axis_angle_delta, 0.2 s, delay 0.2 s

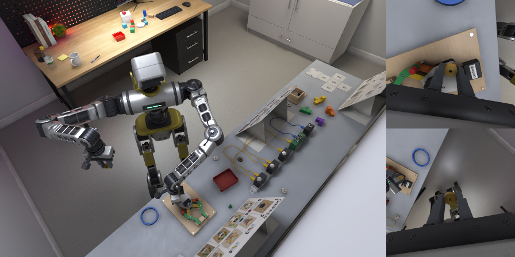R 371 -259 347, 0 0 -100, -27 -96 0, 25. L 479 8 53, 0 0 -100, -100 3 0, 25. Base. Camera 1029 25 1303, -62 11 -78, 24 97 -5

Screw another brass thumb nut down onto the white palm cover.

right position: 0.0 0.0 0.0; gripper: 0.0
left position: 0.0 0.0 0.0; rotation: 0.00 0.00 -1.00 52.6; gripper: 0.0
base: 0.0 0.0 0.0
